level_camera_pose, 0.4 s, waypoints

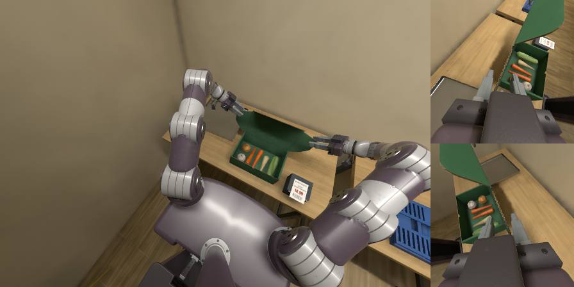R 501 621 381, -58 59 57, 71 2 70, 39. L 146 618 585, 78 59 -21, -25 -1 -97, 39. Base. Camera 887, 0 86 51, 100 0 0
R625655345442559557571502570039 L537655396578559479475499403039 B500500500

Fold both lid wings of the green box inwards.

R623664346446559559575503566031 L539663395579559484482497402030
